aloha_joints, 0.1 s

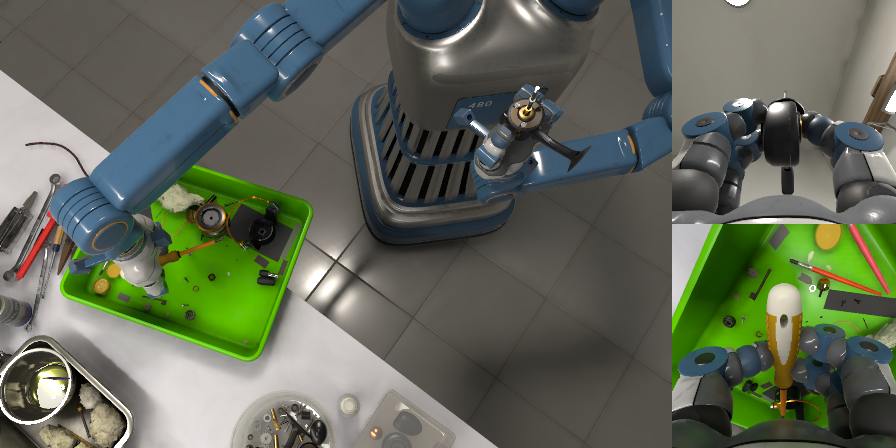R joints 40 61 -35 22 19 83 116, 449 -660 93, 2 1 -100, -98 -19 -2, 14, tips 0 -19 107, 16 19 109, -15 16 109. L joints 15 101 60 97 77 88 147, 405 -139 328, 6 -17 98, 56 -81 -17, 22, tips 0 23 115, 15 -22 117, -15 -23 117. Torso joints 85. Camera 687 -402 901, -31 4 -95, 14 99 0
[0.269, 1.757, 1.049, 1.694, 1.338, 1.530, 2.564, 0.20, 0.000, 0.023, 0.115, 0.015, -0.022, 0.117, -0.015, -0.023, 0.117, 0.700, 1.071, -0.607, 0.390, 0.340, 1.455, 2.017, 0.12, 0.000, -0.019, 0.107, 0.016, 0.019, 0.109, -0.015, 0.016, 0.109, 0.085]

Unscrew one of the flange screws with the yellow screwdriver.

[0.271, 1.765, 1.055, 1.696, 1.332, 1.520, 2.443, 0.06, 0.000, 0.008, 0.107, 0.004, -0.009, 0.110, -0.004, -0.009, 0.110, 0.639, 0.979, -0.621, 0.566, 0.323, 1.388, 1.992, 0.00, 0.000, -0.009, 0.100, 0.016, 0.009, 0.103, -0.015, 0.008, 0.104, 0.085]
